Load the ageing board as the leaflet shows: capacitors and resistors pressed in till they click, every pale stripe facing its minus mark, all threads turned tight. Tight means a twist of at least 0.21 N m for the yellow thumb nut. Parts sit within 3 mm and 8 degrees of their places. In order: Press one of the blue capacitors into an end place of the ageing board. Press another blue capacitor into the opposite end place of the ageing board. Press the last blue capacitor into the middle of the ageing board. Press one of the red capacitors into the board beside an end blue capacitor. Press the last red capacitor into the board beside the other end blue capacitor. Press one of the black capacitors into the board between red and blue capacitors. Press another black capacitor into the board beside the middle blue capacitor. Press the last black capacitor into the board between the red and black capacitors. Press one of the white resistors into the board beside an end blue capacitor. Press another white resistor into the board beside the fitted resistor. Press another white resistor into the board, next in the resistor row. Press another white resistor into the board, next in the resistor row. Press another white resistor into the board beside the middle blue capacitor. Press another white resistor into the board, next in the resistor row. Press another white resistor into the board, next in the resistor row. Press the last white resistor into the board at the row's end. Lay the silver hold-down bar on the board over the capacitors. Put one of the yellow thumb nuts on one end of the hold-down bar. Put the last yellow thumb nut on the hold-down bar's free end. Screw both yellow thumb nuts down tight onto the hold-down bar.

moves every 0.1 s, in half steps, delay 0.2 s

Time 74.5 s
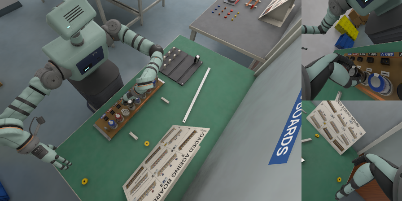C564 R404654264500600500577500436080t513490603i518589604m503590605e328653292 L463689342499600500597501526027t514481604i521441605m505441605e501662414

L501496504
L502496506
hold
hold
hold
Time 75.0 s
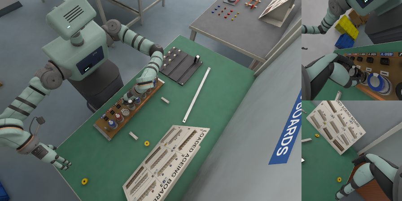C564 R404654264500600500577500436080t513490603i518589604m503590605e328653292 L463689342500600500596500526027t514481604i521441605m505441605e502662414

L499508503502500499500
L498518501
L498518501502500499500
L499514503
L499512503
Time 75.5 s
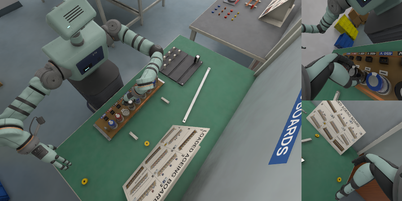C564 R404654264500600500577500436080t513490603i518589604m503590605e328653292 L463691342500600501596500526027t514481604i521441605m505441605e501663414

L499512503
L501514502
L501518502
hold
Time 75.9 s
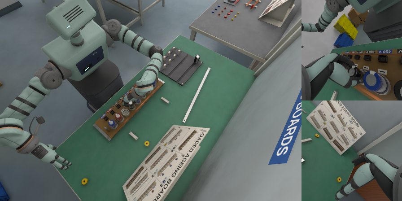C564 R404654264500600500577500436080t513490603i518589604m503590605e328653292 L463694342500600501596499526027t514481604i521441605m505441605e501665414

hold
hold
hold
L501504502t501484496i498509498m500507498
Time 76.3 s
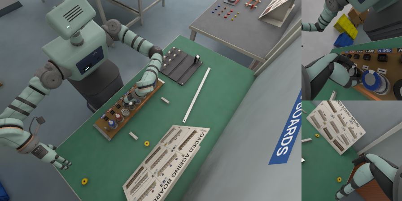C564 R404654264500600500577500436080t513490603i518589604m503590605e328653292 L463695342500600501596499526027t514481604i521441605m505441604e501666414

L501500502t500499500i500501500m500501500
L499498503t500501500i500499500m500499500
L501492504t500501500i500499500m500498500
L503468505498496501500t500501500i500498500m500498500
L508442509497492499500t500502500i500498500m500498500
L534430533497480499500t500507500i499493500m500492500
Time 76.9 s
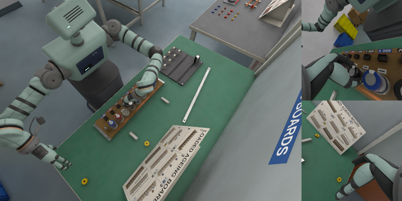C564 R404654264500600500577500436080t513490603i518589604m503590605e328653292 L463694342500600502596499526031t514483604i521439606m505439605e501665414

L564432558498468501500t499506500i499494500m500493500
L588448576500454500500t499504500i499496500m500497500
L598466584501444502500t499501500i499500500
L597478583501434502500
